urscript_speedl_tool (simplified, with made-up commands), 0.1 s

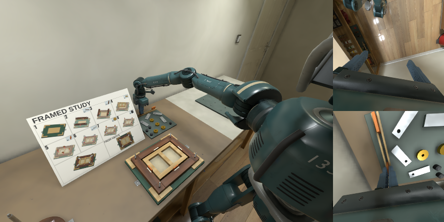R -133 589 821, 1 100 1, 67 0 -74, 4. L 141 375 -98, 0 100 0, 21 0 -98, 110. Base. Camera 1432, 4 57 82, 100 -6 0

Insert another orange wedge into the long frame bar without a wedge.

right: speedl(in_tool([-0.015, 0.039, -0.107, 0.01, 0.00, -0.44]), a=5)
right: rq_move(254)
left: speedl(in_tool([0.000, 0.000, 0.000, 0.00, 0.00, 0.00]), a=5)
left: rq_move(0)
set_base([0.000, 0.000, 0.00])
